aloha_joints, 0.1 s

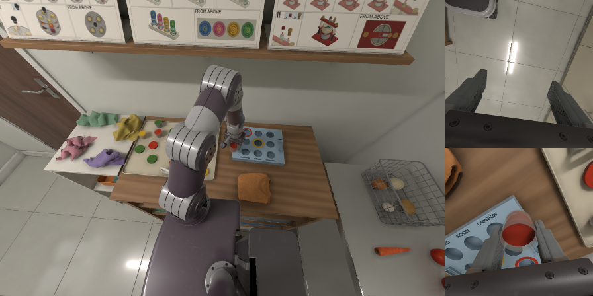R joints 112 32 27 100 1 15 1, -85 -550 119, -3 -10 -99, 91 -40 1, 49. L joints 43 20 25 104 0 30 -43, 321 432 192, 0 0 -100, 0 100 0, 94. Torso joints 802. Base. Head -86 57. Camera -55 -70 834, 4 -54 -84, -100 -7 0
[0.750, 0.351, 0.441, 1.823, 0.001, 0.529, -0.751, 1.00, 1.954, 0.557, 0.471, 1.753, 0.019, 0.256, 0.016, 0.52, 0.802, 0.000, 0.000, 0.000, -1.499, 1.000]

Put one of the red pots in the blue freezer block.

[0.750, 0.350, 0.441, 1.824, 0.000, 0.527, -0.750, 1.00, 2.068, 0.638, 0.422, 1.634, -0.019, 0.341, 0.083, 0.45, 0.802, 0.000, 0.000, 0.000, -1.498, 1.000]
